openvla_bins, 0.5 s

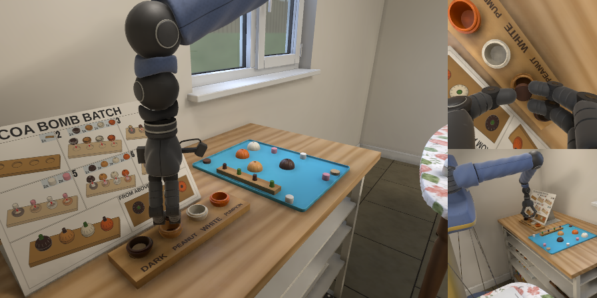R -116 136 597, 1 93 38, 10 38 -92, 16, tips 0 -20 159, 15 18 160, -15 19 160. Base. Camera 415, -1 -93 -37

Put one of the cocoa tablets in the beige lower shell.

128 144 135 128 128 128 22 128 128 128 128 128 128 128 128 128 128 128 128
